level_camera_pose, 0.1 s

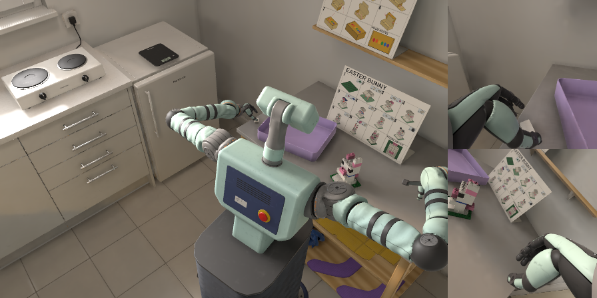R 633 1086 859, 0 100 -2, 49 2 87, 24, tips 13 21 104, 18 57 105, 4 58 106. L 103 1256 1528, 71 71 -3, -5 0 -100, 32, tips 12 -9 104, 13 -70 105, 5 -37 62. Base. Camera 1298, -3 70 72, 100 5 0
R658771465500600498549502587024t500500500i500500500m500500500 L526814632571571497495500400032t500500500i500500500m500500500 B500500500

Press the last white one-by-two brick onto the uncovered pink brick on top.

Rm501499500 L526814632570571496495500400032
